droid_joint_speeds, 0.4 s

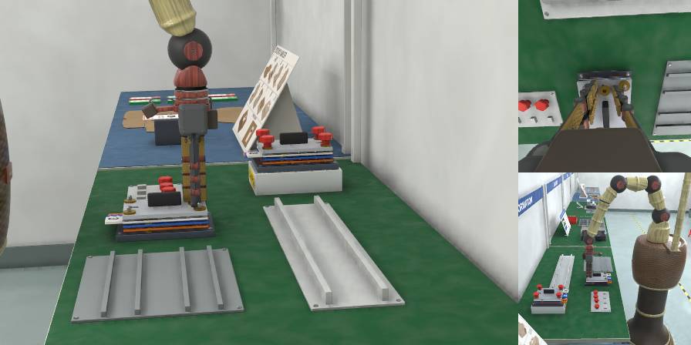R joints -6 24 56 79 0 21 7, 539 58 870, 0 0 -100, -1 -100 0, 30. Torso joints 386. Base. Camera 469 -1563 1277, 12 97 -22, 99 -12 -2

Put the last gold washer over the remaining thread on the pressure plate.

[0.00, -0.01, 0.00, 0.01, 0.00, -0.01, 0.00, 0.89, 0.000, 0.000, 0.000, 0.000]
